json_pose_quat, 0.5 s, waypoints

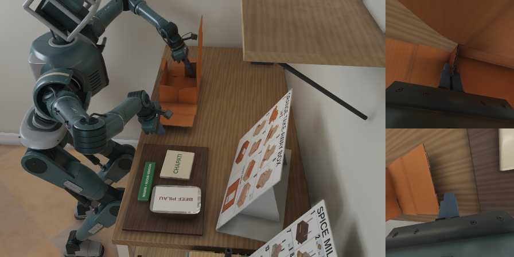R 368 -164 31, 34 29 -90, -12 -93 -35, 0. L 498 257 39, 45 -14 -88, -11 -99 10, 2. Base. Camera 423 -1293 968, 4 77 -63, 100 -5 1
{"right": {"position": [0.368, -0.164, 0.031], "rotation": [0.164, -0.970, 0.087, -0.158], "gripper": 0.000}, "left": {"position": [0.498, 0.257, 0.039], "rotation": [0.063, 0.969, -0.040, 0.237], "gripper": 0.002}, "base": [0.000, 0.000, 0.000]}

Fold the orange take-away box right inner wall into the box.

{"right": {"position": [0.372, -0.131, 0.048], "rotation": [0.164, -0.970, 0.087, -0.157], "gripper": 0.015}, "left": {"position": [0.498, 0.257, 0.035], "rotation": [0.044, 0.970, -0.041, 0.236], "gripper": 0.000}}
